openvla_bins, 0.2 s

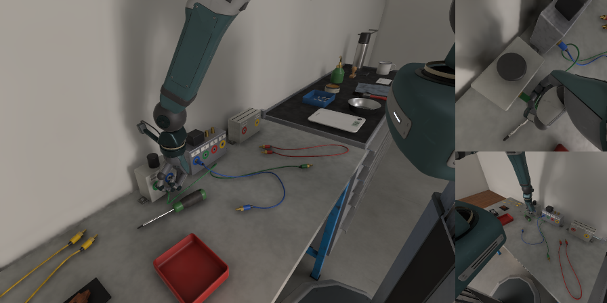R -178 117 678, -44 89 6, 51 19 84, 0, tips 17 39 106, 19 54 108, 7 44 67. Base. Camera 504, -2 -84 -54

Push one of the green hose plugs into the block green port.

126 126 130 128 128 128 0 129 129 127 129 127 127 128 128 126 128 128 128
